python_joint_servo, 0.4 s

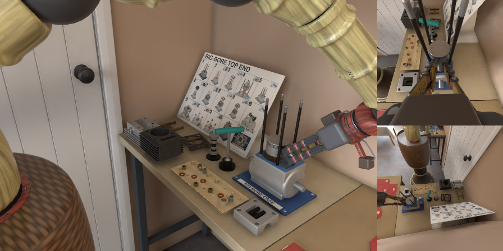R joints 40 56 20 55 42 75 -134, 668 -304 142, 21 67 -71, 96 -29 0, 21. Torso joints 265. Base. Camera -58 -507 562, 71 54 -44, 61 -79 0
arm.servo_j([0.703, 0.970, 0.344, 0.958, 0.731, 1.316, -2.336])
arm.gripper.move(0.021)
torso.move(0.265)
base.move(0.000, 0.000, 0.000)

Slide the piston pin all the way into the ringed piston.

arm.servo_j([0.726, 0.995, 0.329, 0.929, 0.716, 1.342, -2.338])
